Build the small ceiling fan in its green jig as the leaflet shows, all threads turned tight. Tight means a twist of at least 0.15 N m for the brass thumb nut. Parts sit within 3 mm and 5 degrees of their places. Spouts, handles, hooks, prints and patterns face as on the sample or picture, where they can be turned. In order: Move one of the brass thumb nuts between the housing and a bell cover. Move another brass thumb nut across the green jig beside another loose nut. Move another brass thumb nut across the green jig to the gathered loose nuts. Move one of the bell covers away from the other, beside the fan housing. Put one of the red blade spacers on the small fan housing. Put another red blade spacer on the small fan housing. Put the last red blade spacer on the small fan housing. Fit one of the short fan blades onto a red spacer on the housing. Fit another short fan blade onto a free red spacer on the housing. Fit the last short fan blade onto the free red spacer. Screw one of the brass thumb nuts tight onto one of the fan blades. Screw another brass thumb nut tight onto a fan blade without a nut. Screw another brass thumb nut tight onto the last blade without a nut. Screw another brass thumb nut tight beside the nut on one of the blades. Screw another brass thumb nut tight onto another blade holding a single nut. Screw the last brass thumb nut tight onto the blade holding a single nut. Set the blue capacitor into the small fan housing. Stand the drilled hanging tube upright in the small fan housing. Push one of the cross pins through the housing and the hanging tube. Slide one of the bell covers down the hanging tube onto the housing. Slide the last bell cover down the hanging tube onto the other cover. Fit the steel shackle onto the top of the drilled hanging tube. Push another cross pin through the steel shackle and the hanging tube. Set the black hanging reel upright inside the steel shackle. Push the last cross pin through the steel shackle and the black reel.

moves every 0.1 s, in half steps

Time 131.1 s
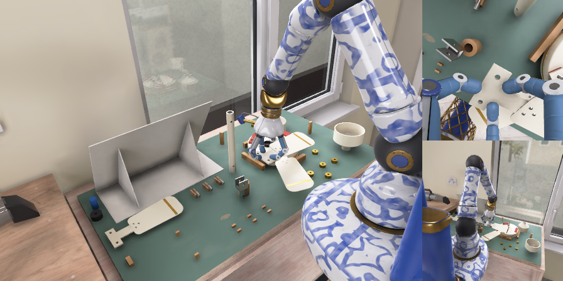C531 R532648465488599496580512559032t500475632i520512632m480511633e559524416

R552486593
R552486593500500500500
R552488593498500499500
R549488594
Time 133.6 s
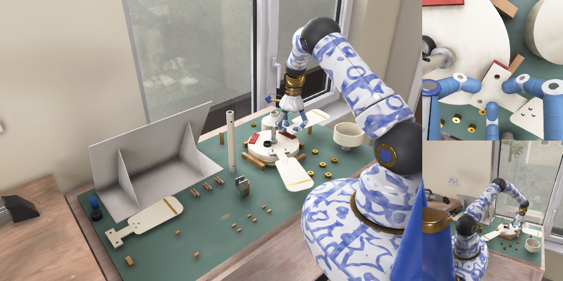C531 R564659523495600496580506559031t500474632i520511633m480511633e564555457

R498508499
R502508501
R502508501i489493492m511491492
R500510500
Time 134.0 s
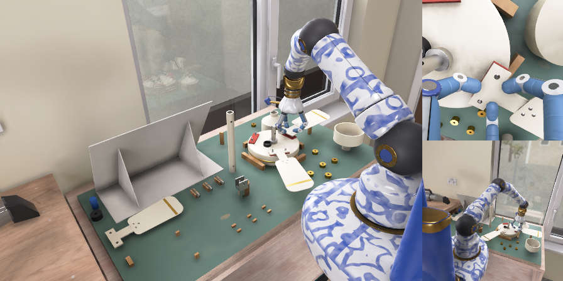C531 R564661524496600497581505559031t500474632i520511633m480511633e563555457

R500510500
R500510500
R501508498
hold
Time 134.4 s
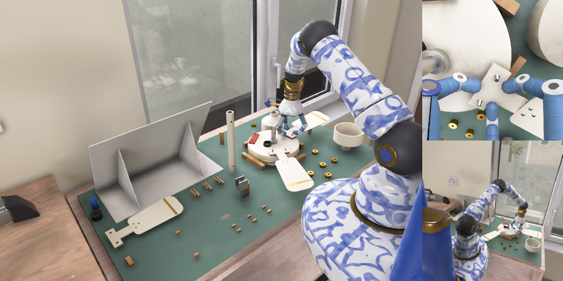C531 R564663524496600497581505559031t500474632i520511633m480511633e563556457

Rt500506498i491494494m509492494
Rt500503499i495497496m505494496
Ri497498497m504496497
R500502500t500502500i497498498m503497498
Rt500501500i499499499m501499499
R500500500t500499500i500500501m500500501
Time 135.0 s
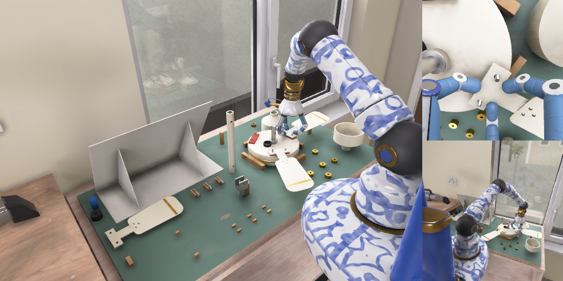C531 R564663523496600497581505559032t500474632i520511633m480511633e563556457

Ri501500500m499501500
Rt500498500i502501500m498501500
Rt500497500i502502500m498502500
Ri503502500m497502500
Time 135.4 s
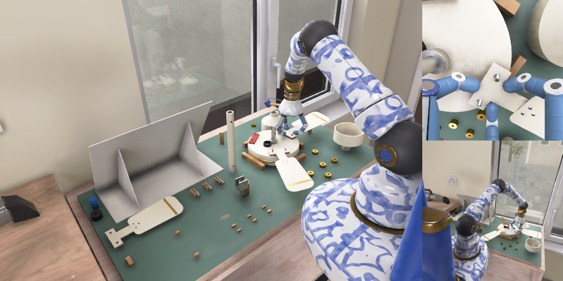C531 R564663523496600497581505559036t500472632i522512633m478512633e563556457

Rt500499500
Ri502501500m497501500
R500498500i501501500m498501500
Rm499501500
hold
Rt500501501
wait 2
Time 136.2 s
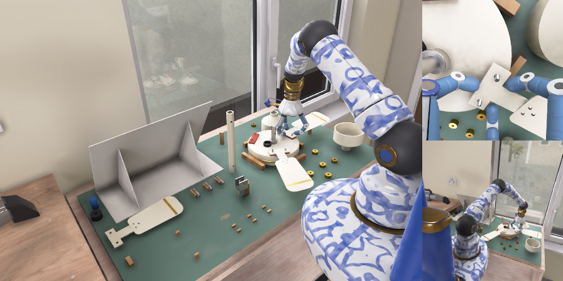C531 R564663523496600497581505559041t500472633i524514633m475514633e563556457

R500482500
R499464497500498500500
R501454481501496503500
R501452460501494503500
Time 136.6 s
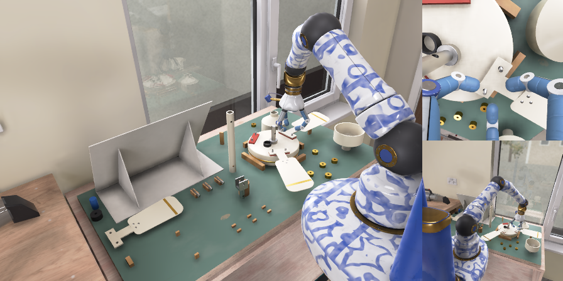C531 R564656521495600498580505560041t500472633i525514633m475514633e563552455

R489458434501492503500
R478468414503492503500
R467478403501494503500
R459486402501496503500
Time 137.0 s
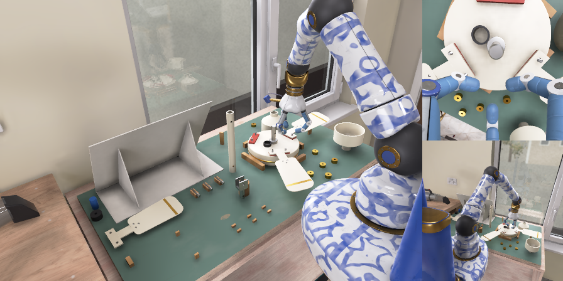C531 R559650503493600500576506564041t500472633i525514633m475514633e563537442

R449492405499496502500
R444494407499496502500
R439498409499496502500
R437500415499496502500
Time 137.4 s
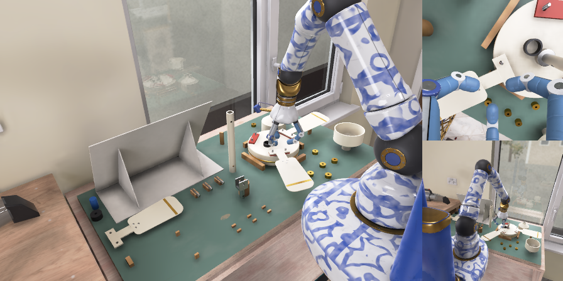C531 R546649483491600500574506567041t500472633i525514633m475514633e561529429

R431500417499496502500
R427500422
R421502428
R415504437
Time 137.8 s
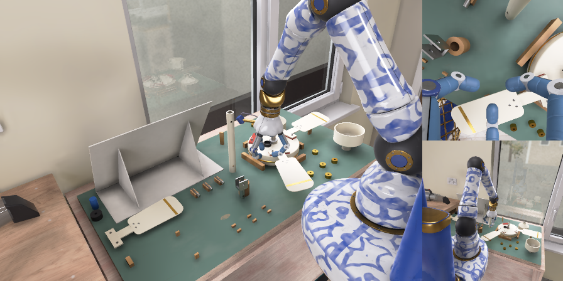C531 R532649469491600500573507568041t500472633i525514633m475514633e557526419

R410504445497502501500e458508464
R404504454497504501500e451516470
R399506461497504501500
R396510468497504501500
